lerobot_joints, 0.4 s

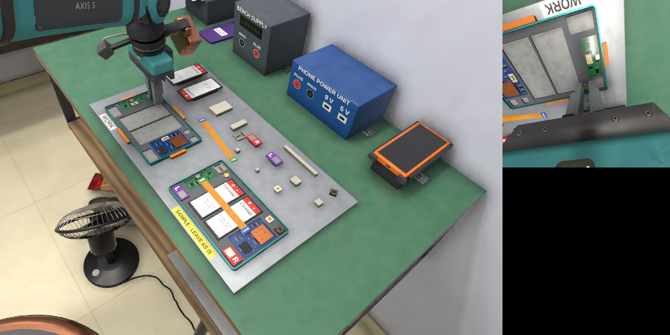R joints -49 8 103 0 69 32, 496 497 25, 0 0 -100, -29 96 0, 11. Camera 409 -185 561, 30 59 -75, 93 -37 8
{"j1.pos": -48.8, "j2.pos": 8.1, "j3.pos": 102.5, "j4.pos": 0.1, "j5.pos": 69.2, "j6.pos": 32.1, "grip.pos": 10}

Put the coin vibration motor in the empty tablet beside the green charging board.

{"j1.pos": -48.8, "j2.pos": 8.2, "j3.pos": 102.5, "j4.pos": 0.1, "j5.pos": 69.3, "j6.pos": 31.7, "grip.pos": 24}
